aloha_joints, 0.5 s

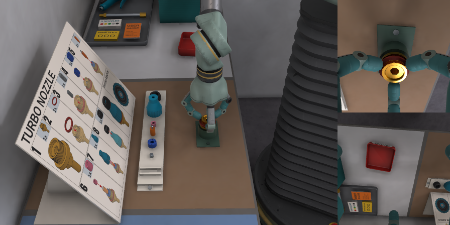R joints 109 1 -88 84 -110 116 136, 446 81 1057, 0 0 -100, 0 100 0, 142, tips 0 -82 147, 71 41 147, -71 41 147. L joints 98 -8 115 121 74 77 106, 340 435 828, 0 0 -100, -50 -87 0, 35, tips 0 26 132, 21 -12 133, -23 -13 133. Torso joints 321. Base. Camera 79 1107 1526, 36 -64 -68, -89 -46 -4
[1.717, -0.145, 2.009, 2.120, 1.291, 1.348, 1.843, 0.25, 0.000, 0.026, 0.132, 0.021, -0.012, 0.133, -0.023, -0.013, 0.133, 1.900, 0.015, -1.528, 1.471, -1.923, 2.023, 2.374, 1.00, 0.000, -0.082, 0.147, 0.071, 0.041, 0.147, -0.071, 0.041, 0.147, 0.321, 0.000, 0.000, 0.000]

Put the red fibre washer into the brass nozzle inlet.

[1.711, -0.145, 2.012, 2.121, 1.300, 1.348, 1.839, 0.14, 0.000, 0.025, 0.131, 0.019, -0.012, 0.132, -0.021, -0.011, 0.132, 1.900, 0.015, -1.528, 1.471, -1.923, 2.023, 2.374, 1.00, 0.000, -0.082, 0.147, 0.071, 0.041, 0.147, -0.071, 0.041, 0.147, 0.321, 0.000, 0.000, 0.000]
